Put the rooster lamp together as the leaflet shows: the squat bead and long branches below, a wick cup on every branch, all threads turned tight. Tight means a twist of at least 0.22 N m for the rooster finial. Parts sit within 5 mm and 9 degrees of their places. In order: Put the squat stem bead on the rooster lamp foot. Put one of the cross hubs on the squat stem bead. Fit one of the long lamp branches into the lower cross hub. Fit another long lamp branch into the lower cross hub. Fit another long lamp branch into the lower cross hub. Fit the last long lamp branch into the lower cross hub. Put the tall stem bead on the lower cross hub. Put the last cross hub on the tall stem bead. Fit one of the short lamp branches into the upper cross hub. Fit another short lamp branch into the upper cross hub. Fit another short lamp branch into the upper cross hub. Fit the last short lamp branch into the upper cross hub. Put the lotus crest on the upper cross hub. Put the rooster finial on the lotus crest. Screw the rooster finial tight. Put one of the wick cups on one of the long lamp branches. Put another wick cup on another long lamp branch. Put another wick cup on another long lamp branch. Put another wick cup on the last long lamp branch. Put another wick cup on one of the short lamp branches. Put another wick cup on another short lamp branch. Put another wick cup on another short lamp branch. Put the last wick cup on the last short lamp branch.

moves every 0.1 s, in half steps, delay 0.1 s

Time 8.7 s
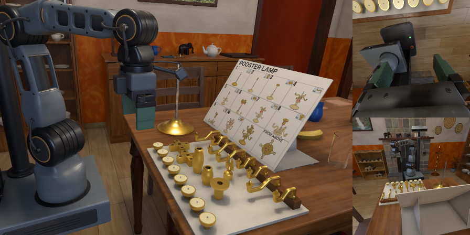C520 R479553383499600500544501410094e403505418

hold
R500496500
R500486500e500486500
R500472500e500470500
R500460500e500460500
R500452500e500458500
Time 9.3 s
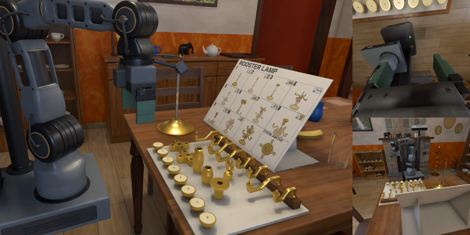C520 R479548383499600500544501410094e403501419

R500448500e500458500
R500456500e500458500
R500458500e500458500
R500458500e500458500
R500460500e500458500
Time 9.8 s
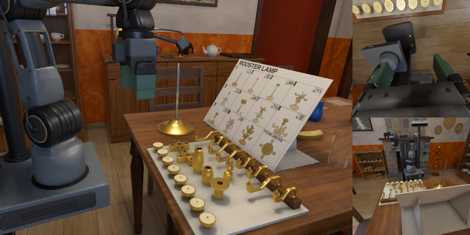C520 R479534383499600500544501410094e403488419

R500460500e500458500
R500460500e500458500
R500460500e500458500
R502458500e500458500
R502462500e500458500
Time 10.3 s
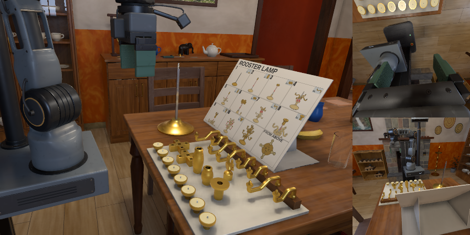C520 R479524383499600500544501410094e403478419

R500474500e500462500
R500488500e500478500
hold
hold
hold
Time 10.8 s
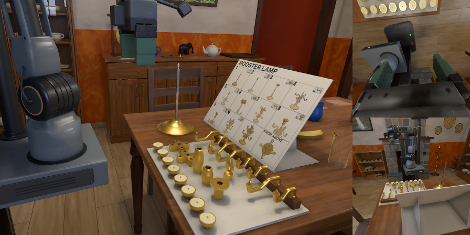C520 R479519383499600500544501410094e403471418

hold
B498500503
B489500514
B476499531
B464498547
R496498500 B456498557
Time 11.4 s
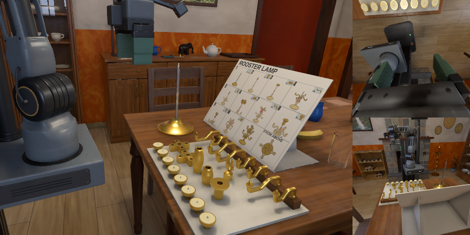C520 R476519385499600500548501412094e398471416

B452497561
R500500500 B453497561
B459498553
B468499539
B480499524
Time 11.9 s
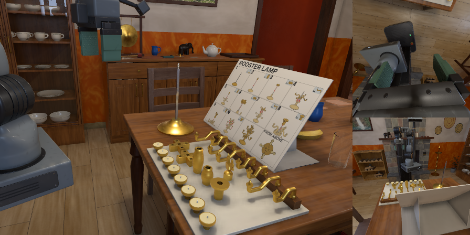C520 R458519388500600500566500425094e375471401

R502500500 B495500511
B512500511
B527500525
B540501543
B549502555
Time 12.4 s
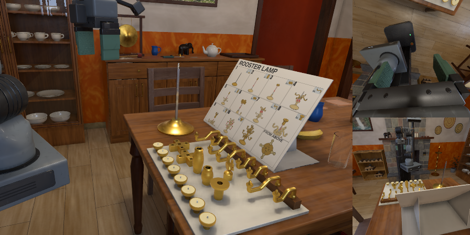C520 R458519394500600500572501430094e374471401

B555503559
R500500502 B556503558
B552502552
B543502543
B530501531
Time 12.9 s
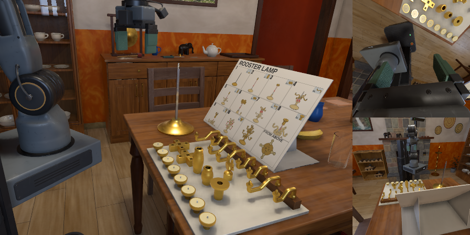C520 R474519436499600500585501448094e391471426

B515501515
hold
hold
R500500498
hold
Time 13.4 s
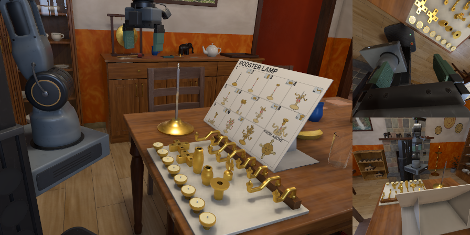C520 R476519444499600500588500452094e393471429

hold
hold
hold
R509512493502504498460
R517526486506508497500
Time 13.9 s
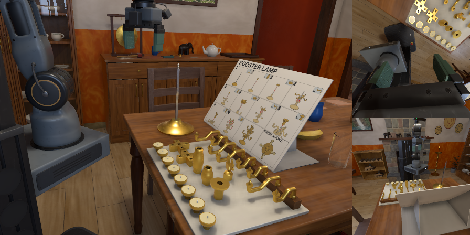C520 R476519444500600500587500451094e393471429

R531546475513514493500
R544562464517518488500
R553572455517522486500
R555574451518524484500
R555572451520524484500
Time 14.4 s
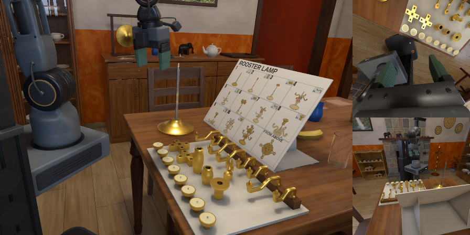C520 R487535435510599513578501438067e400470432

R555572449518524482500
R557572447516524481500
R555570447516524481500
R555570447514524479500
R557570447514524477500
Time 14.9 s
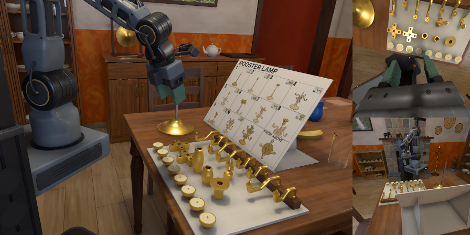C520 R500552422528593525564501423054e413469431

R557572449514524477500
R555574451512522479500
R550574459510522479500
R545572466508522479500
R534562479506518482500
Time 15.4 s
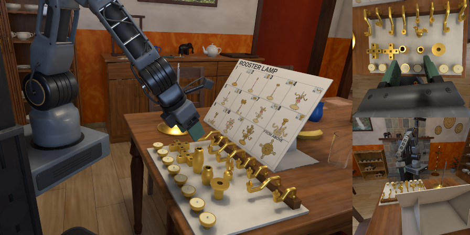C520 R515572409551582527546501411054e434474421

R523550488505514486500
R515534495503510490500
R508520499501506494500
hold
R500502502
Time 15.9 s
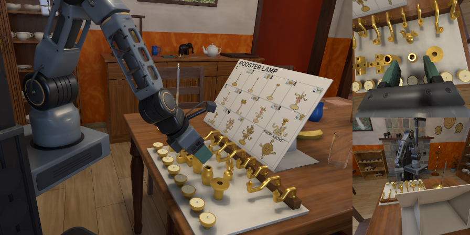C520 R521585406562575524535500407054e444479415

hold
hold
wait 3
R500514500
R500530500
R500544500
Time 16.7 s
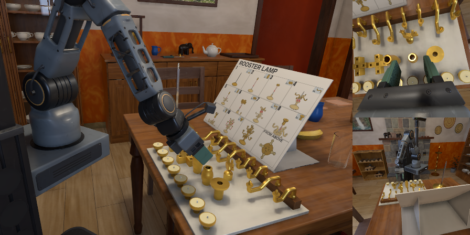C520 R521587406562575524535500406054e447481414

R502550500
R508550503
R516546506
R517544508
R515542508
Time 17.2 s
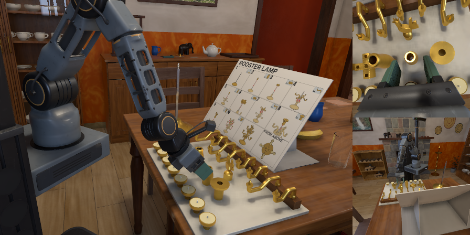C520 R523599407562575524535500406054e455487411

R514530505
R508518503
R504508500
hold
hold
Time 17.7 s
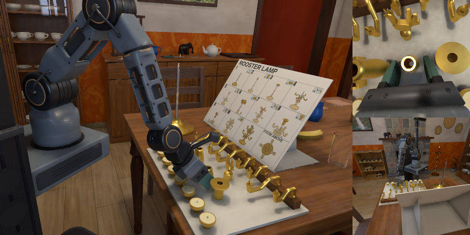C520 R526606408562575524535500406054e461493410

R498500502500500500460
R500500500500500500460
R500500500500500500460
R500500500500500500460
R500500500500500500460
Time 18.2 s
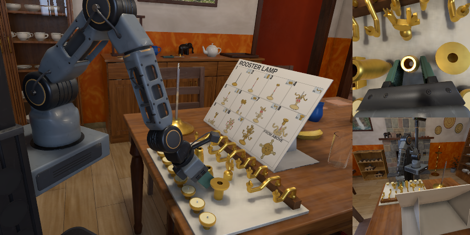C520 R526606408562575524535500406037e461493410

hold
hold
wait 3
R500486500
R502466502
R503440506
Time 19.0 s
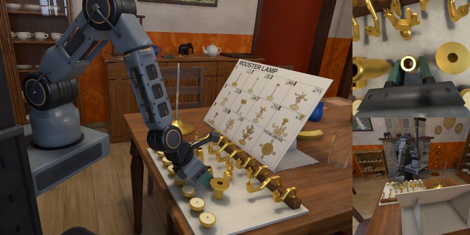C520 R526604408562575524535500406035e459490411

R505420513500498502500
R507410529499496506500
R506410547499494508500
R502418560499494510500
R499426570499492512500
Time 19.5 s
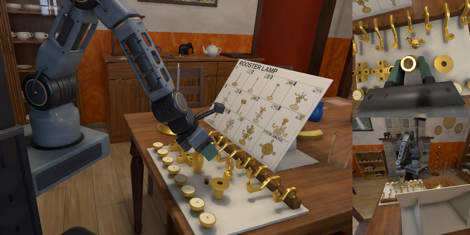C520 R527585414559577525538501407035e447480419

R497432576499492514500
R492436582498492516500
R488440585499498514500
R486444585499504512500
R486446587499510510500
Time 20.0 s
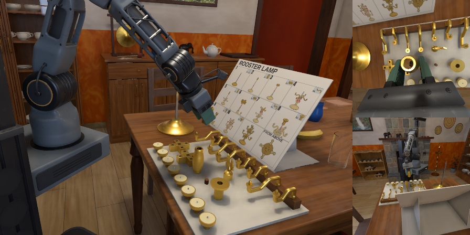C520 R525567435547584526542504410035e435473429

R483448589499514508500
R481450591502518504500
R481452589502520500500
R482454585502520498500
R482456583503520494500
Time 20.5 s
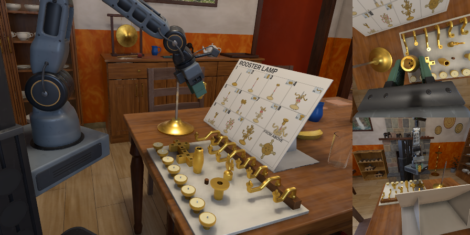C520 R521553459545587519529505405035e425471435

R482462579501522492500
R483464577501524490500
R481464576501524488500
R476462580499524488500
R474462584497528488500
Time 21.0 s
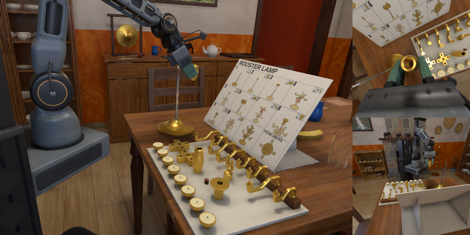C520 R515541483556582507507503400035e420470439

R473462588497528486500
R471464590497528488500
R467466587497526490500
R468474579499522492500
R469482567500518496500
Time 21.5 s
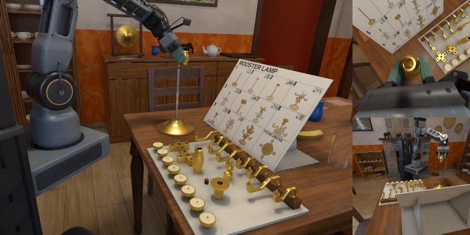C520 R508532505564576489484500401035e423472448

R475494546500512498500
R485504527500506500500
R493504511500502500500
hold
hold
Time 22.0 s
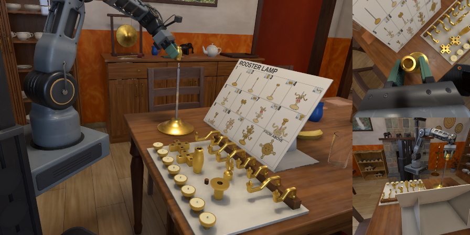C520 R503531516564575483474500404035e425475456

hold
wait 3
R505504494498502500500
R509510491
R507516493
R500518498
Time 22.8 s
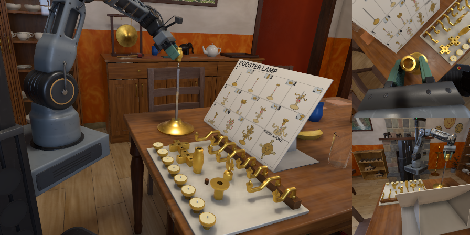C520 R504532515564574481473499404035e426475456

R498520500
R500520500
R500518500
R500516500
R500514500
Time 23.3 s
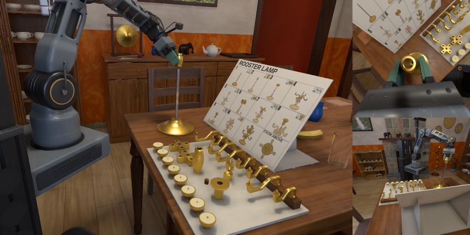C520 R504538515564574481473499404035e427476458

R500512500
R498510500
R498508500
R500504500
hold
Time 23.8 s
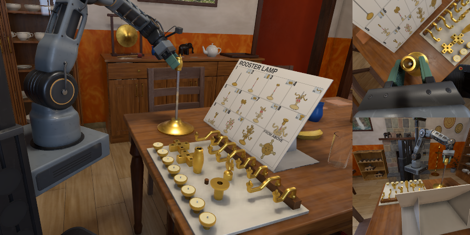C520 R504541515564574482473499404035e427476458

hold
hold
R500512500
R500526500
R500538498
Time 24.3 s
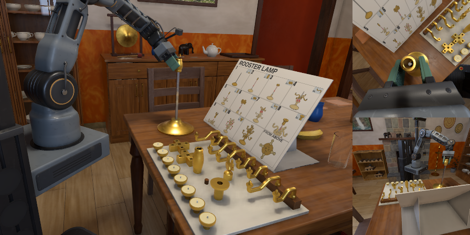C520 R504544515564574481473499404035e428476459

R500546500
R500554500500500502500
R500558500
R500560498
R502558500
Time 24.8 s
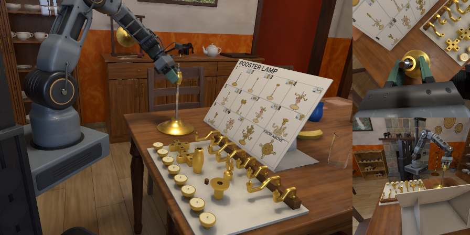C520 R504559515564575481473499404035e431479464

R500558500
R500558498
R500558500
R502560500
R502560500
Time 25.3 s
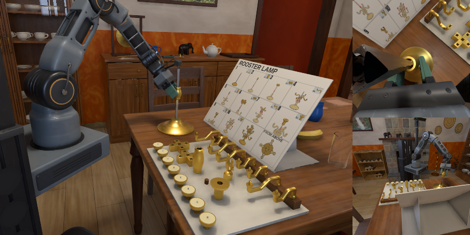C520 R504576515563575481473499404035e435485470

R500560498
R500560498
R502558500
R502550500
R502540498
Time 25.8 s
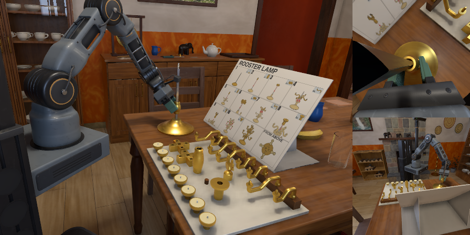C520 R504592515563575481473499404035e440492477

R502530498
R502520498
R502508500
R502504500
hold
hold
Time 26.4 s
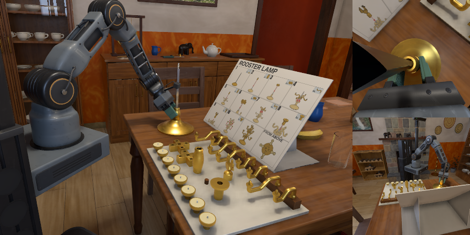C520 R504596514564575481473499404035e441494479

R502504500500500500514
hold
hold
hold
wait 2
R496494502
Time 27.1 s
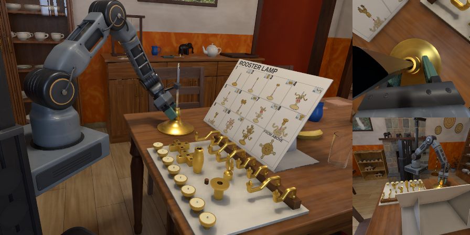C520 R504597514564575481473499404049e442494479

R486484503
R475472506
R469462509502502500500
R463448508502510504489
R459428508501520506500
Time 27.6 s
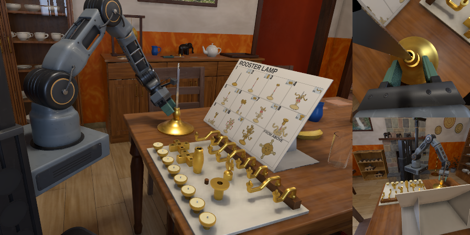C520 R498590516563575481472500404049e436489476

R466414501503526508500
R479408486503528510500
R496416461505530513500
R507436432505532511500
R513464411505532511500
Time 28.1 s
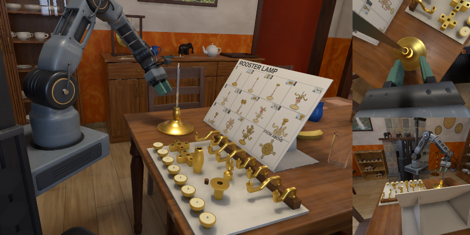C520 R492567511550581470449500414038e430479465

R514492401505530511500
R516518401505530509500
R517538405505532507500
R518554415507532507500
R519568425507532507500
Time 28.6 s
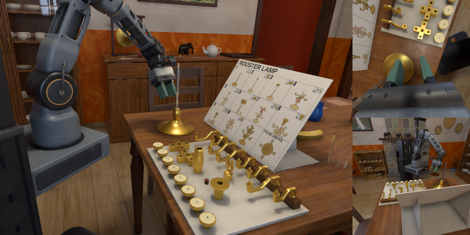C520 R496569487535586463428499431038e432476456

R520578438508532505500
R523586448508532505500
R522584462508528503500
R521576474506524503500
R514560483506520503500
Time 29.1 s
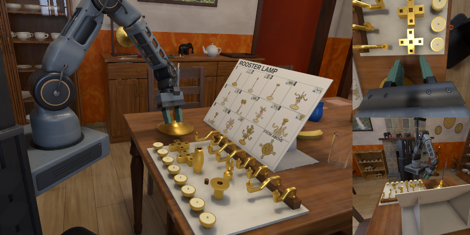C520 R502590471519590461411499455038e445483458

R509542491504514500500
R503522494502506500500
hold
R500500500
hold
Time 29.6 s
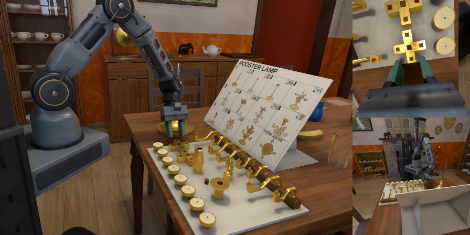C520 R504600468513592462406499465038e452488459

hold
hold
R500508498
R500518496
R503526492
R503530492
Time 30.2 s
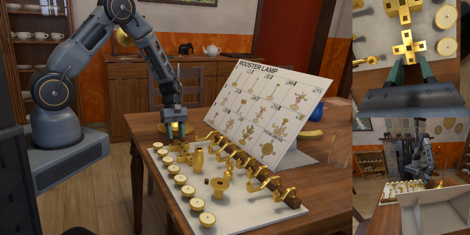C520 R504603468513592462406499465038e453489460

R503524494
R500514496500500500462
R500506496
R500502498
hold
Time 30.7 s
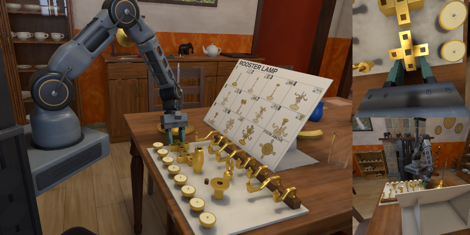C520 R504608466513592462406499465031e456492461

hold
hold
hold
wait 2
R500486500500498500500
R502470500500494500500
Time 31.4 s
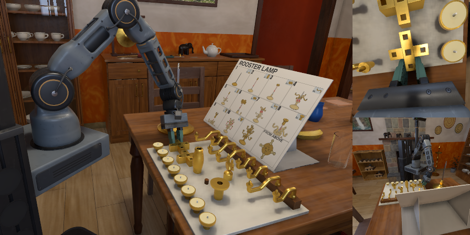C520 R504607466513592462406499465021e456492461

R504446502500484498500
R505428507498474500500
R509418513498468500500
R510418519498466500500
R512420523498466500500
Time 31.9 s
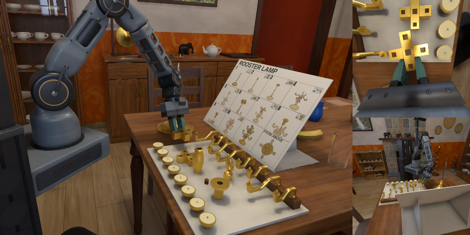C520 R505593468520592466414499448021e448484456

R513420527498466500500
R513422531500464500500
R513424533500464500500
R512424537500466500500
R510426541498466498500
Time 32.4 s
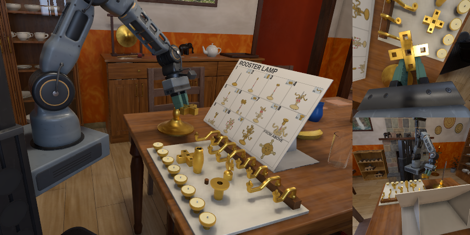C520 R509570477530592476439499421021e435476450

R506428543498466498500
R504428545500466500500
R502428546500464500500
R497430548500466498500
R491432549500466498500
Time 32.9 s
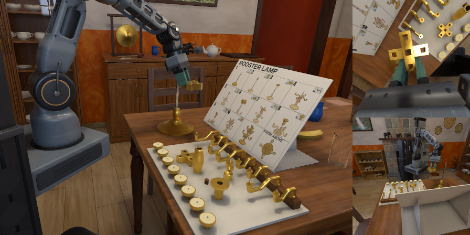C520 R511550489537592487469499405021e429473448

R487434553500466498500
R481436552500466500500
R475440552500466500500
R467446553500464498500
R459456552500466498500
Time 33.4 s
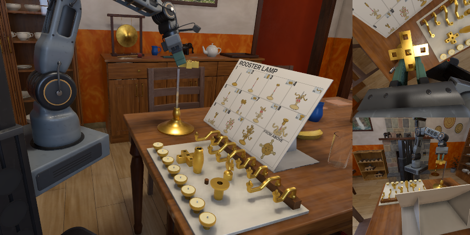C520 R506535502538592498498499400021e426472447

R460478544500470500500
R465498533500476500500
R478512518500484498500
R491514507500490498500
R498510502
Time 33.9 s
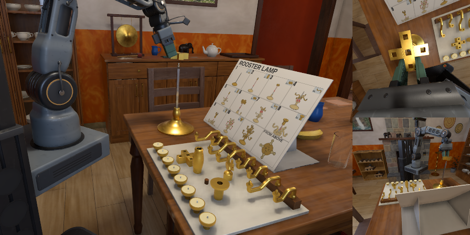C520 R497532513538592508525499403021e422472447

hold
hold
hold
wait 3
R500500498
R502506498502502498500
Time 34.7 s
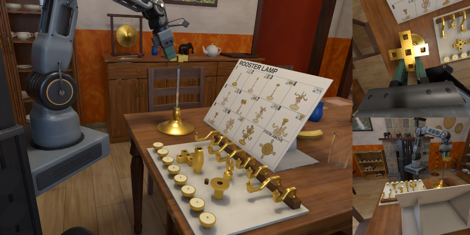C520 R497533513538592509525499403021e422472447

R502512500
R502514500
R500516500
R500518498
R500516500
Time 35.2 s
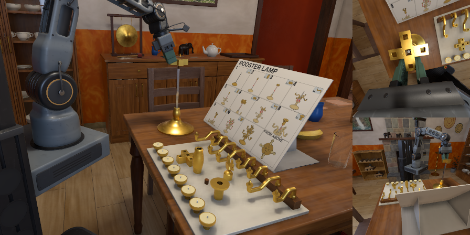C520 R497537513538592509525499403021e423472447

R500514500
R498512500
R498510500
R500510500
R500508500
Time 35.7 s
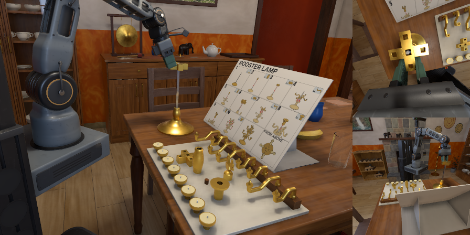C520 R497542513538592509525499403021e424472448

hold
hold
hold
R498510500
R498524500
R500540498
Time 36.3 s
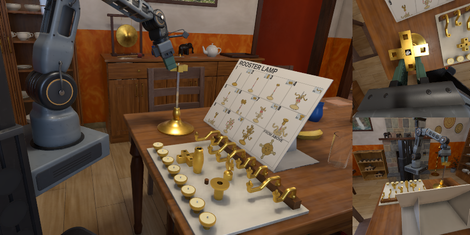C520 R497544513538592509525500403021e424472449

R500548500
R498554500
R498554500
R500554500
R500554498
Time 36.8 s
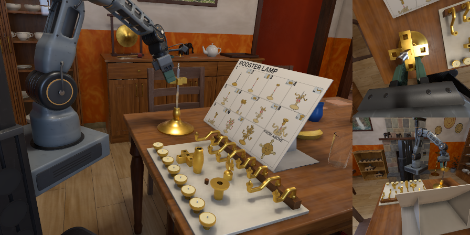C520 R497559513538592509525500403021e428475453

R500554498
R498554500
R498554500
R500554500
R500548500
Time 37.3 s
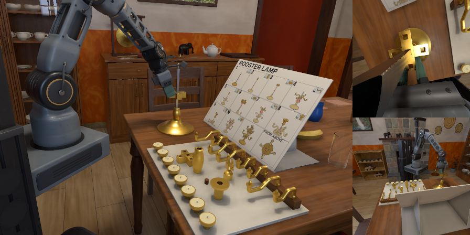C520 R497576513538592509525499403021e434478459

R500538500
R498526498
R498516498
hold
R500500500
